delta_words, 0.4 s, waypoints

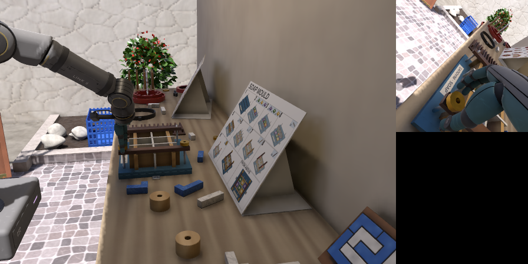R -234 391 1037, 0 100 0, -16 0 99, 52, tips 12 5 106, 20 70 106, 5 68 106. Base. Camera 490, 0 32 95, 100 0 0

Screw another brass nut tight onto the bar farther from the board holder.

R right 0 tipaway 0 close 28t500513499i500481500m500487500 B500500500
